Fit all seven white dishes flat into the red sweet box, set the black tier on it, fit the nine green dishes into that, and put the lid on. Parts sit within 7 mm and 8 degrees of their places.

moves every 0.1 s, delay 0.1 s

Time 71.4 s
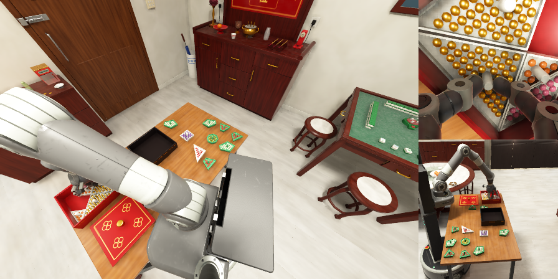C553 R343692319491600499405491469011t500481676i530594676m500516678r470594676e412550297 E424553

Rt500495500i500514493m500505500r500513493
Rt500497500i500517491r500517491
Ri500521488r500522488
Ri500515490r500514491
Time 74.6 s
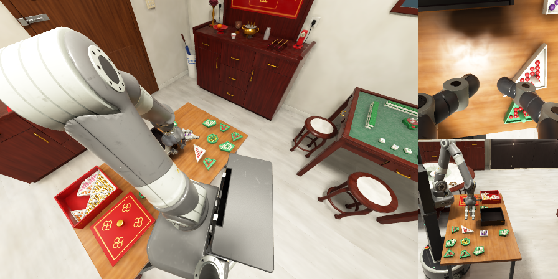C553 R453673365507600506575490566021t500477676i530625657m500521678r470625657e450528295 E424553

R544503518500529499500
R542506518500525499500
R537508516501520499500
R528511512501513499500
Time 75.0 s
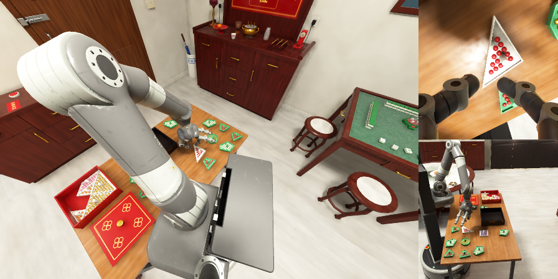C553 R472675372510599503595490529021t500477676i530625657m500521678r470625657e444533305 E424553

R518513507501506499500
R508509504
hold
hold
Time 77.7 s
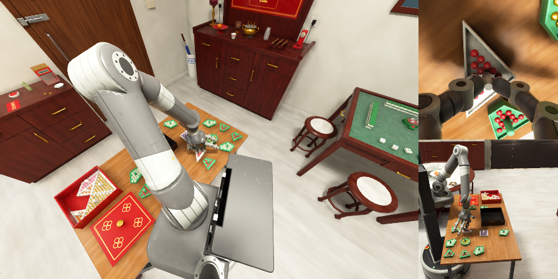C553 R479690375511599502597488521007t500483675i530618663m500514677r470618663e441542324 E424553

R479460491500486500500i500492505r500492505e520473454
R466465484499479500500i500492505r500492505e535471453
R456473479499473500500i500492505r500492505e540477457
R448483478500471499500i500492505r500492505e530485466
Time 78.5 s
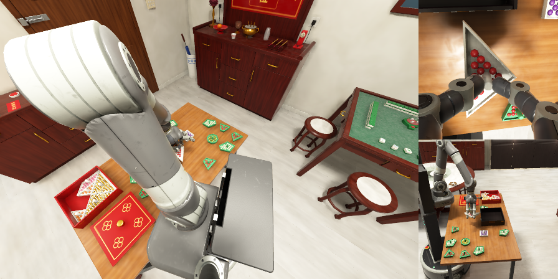C553 R446670361508599510563488576007t500484675i530598675m500514677r470598675e459526293 E424553

R441500474499469501500
R442499475499470501500
R442499475499470501500
R442500475499469501500
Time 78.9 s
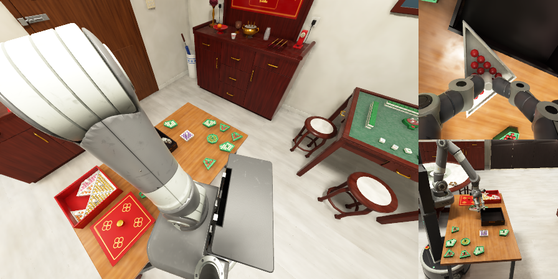C553 R420669350504599512522488597007t500484675i530595676m500514677r470595676e456526290 E424553

R442500475500469501500
R442500475500470501500
R441500475499470501500
R441500476499469501500
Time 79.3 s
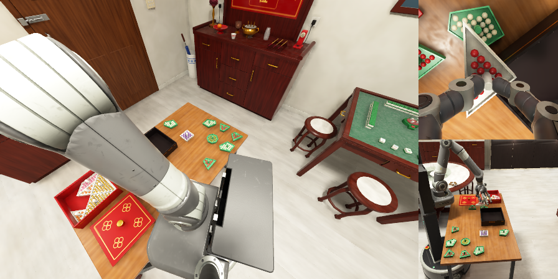C553 R394669339498599512475488596007t500484675i530594677m500514677r470594677e447528288 E424553

R442500476499469501500
R442499476499469501500
R441500476499470501500
R441500477499470501500
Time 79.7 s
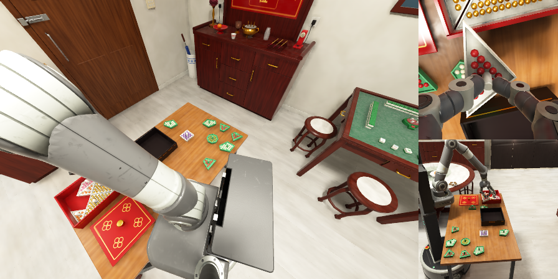C553 R369669328493599509434489574007t500484675i530594677m500514677r470594677e436532287 E424553

R441500476499469501500
R441500476499469501500
R442500477500470501500
R443502477500471502500
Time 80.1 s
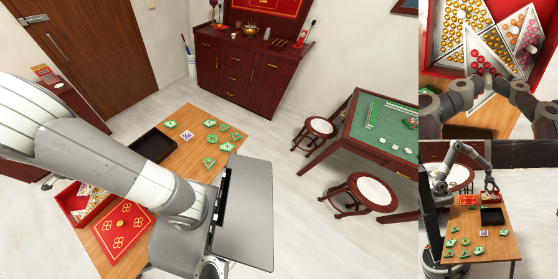C553 R343669317490599505407489536007t500484675i530594677m500514677r470594677e423540289 E424553

R445503478499472501500
R450505481499477501500
R458508484499484501500
R470511488500491501500
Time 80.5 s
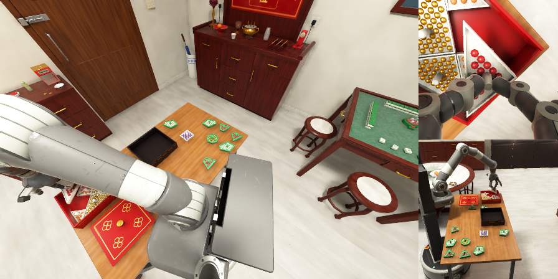C553 R319671307489599500401489496007t500484675i530594677m500514677r470594677e410551292 E424553

R480513493
R490510497
R497504500499500501500
hold
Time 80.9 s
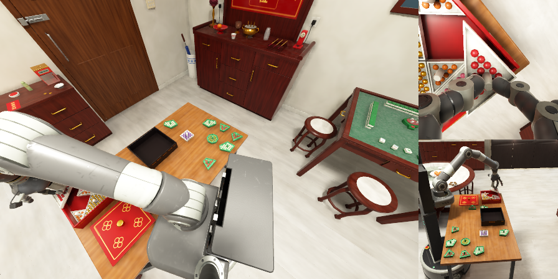C553 R309676303489599499401489488007t500484675i530594677m500514677r470594677e402558292 E424553

R501499501500500501500
hold
R500500500
hold
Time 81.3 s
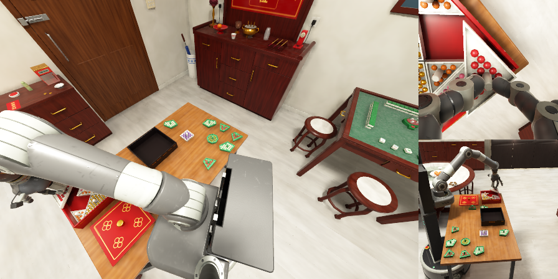C553 R309676303488599499402488487007t500484675i530594677m500514677r470594677e403558292 E424553

R500503500
R501507499501499500500
R501511499
R500512499
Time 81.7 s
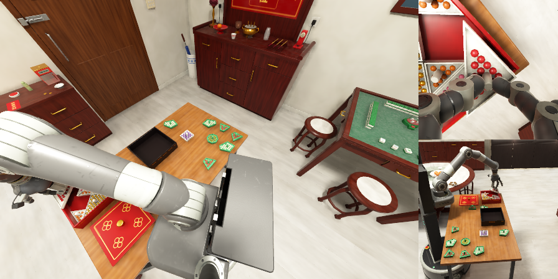C553 R309677303488599499402488487007t500484675i530594677m500514677r470594677e402559292 E424553

R498512500
R497511500
R498511500
R499511500
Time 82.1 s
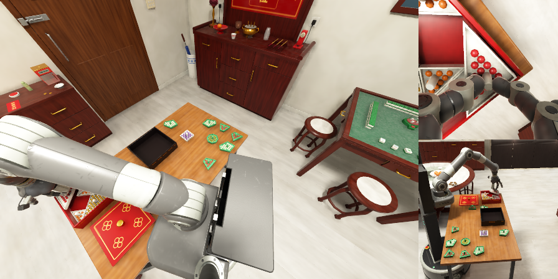C553 R309683303488599500402488486007t500484675i530594677m500514677r470594677e400562292 E424553

R500510500
R501510500
R501510500
R500509500
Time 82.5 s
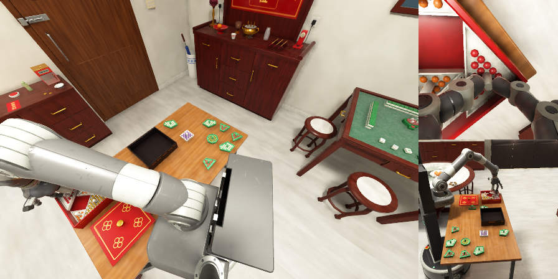C553 R308688303488599500402488486007t500484675i530594677m500514677r470594677e398564292 E424553

R499507500
R500505500
R500503500
R500502500
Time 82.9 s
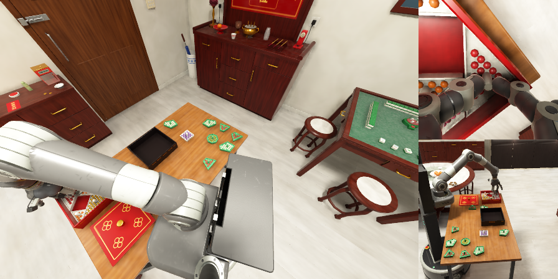C553 R308691303488599500402488486007t500484675i530594677m500514677r470594677e397566293 E424553

R500501500
hold
hold
R501501500500500499500t500507497m500490496
Rt500501500m500498500
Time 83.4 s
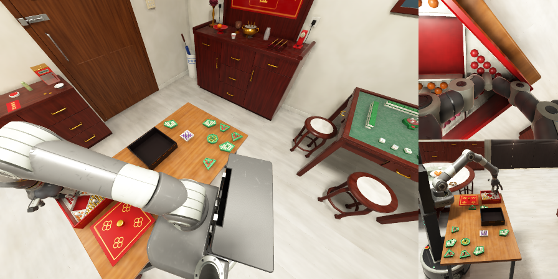C553 R308691303488599500402488486007t500484675i530594677m500514677r470594677e397566293 E424553

Rt500499500m500501500
Rt500497500m500502500
R500500500t500496500m500502499
Rt500497500
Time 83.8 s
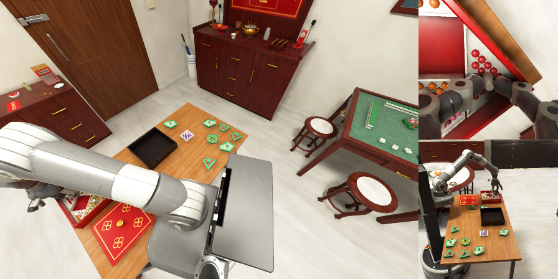C553 R308692303489599500402489486011t500483676i530594677m500517678r470594677e396566293 E424553

hold
hold
R500496500
R500485500
R500474500
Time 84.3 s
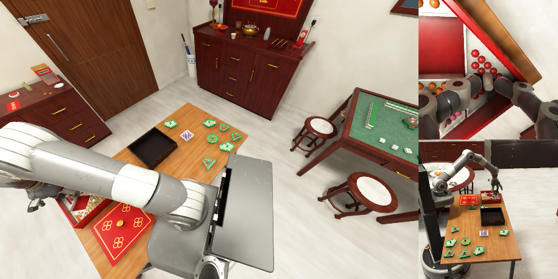C553 R308691303489599500402489486015t500480676i530594677m500518677r470594677e397566292 E424553

R500468500i500514493m500501501r500514493
R500471500t500499500i500517491r500517491
R500484500i500517490r500517490
Ri500514490r500514490
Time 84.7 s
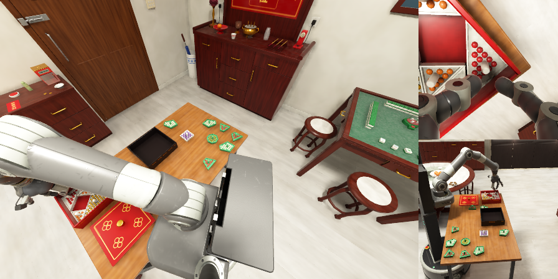C553 R308680303489599500402489486015t500480676i530601674m500518678r470601674e401560292 E424553

Ri500512491r500512491
Ri500511491r500511491
B498500497
B490500484
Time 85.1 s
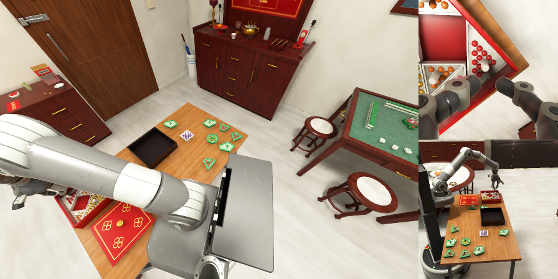C553 R308678303489599500402489486017t500479676i530621660m500519678r470621660e401560292 E424553

B478501468
R502498503i500501499r500501499 B469501456
R502498502 B465501455
B468501457
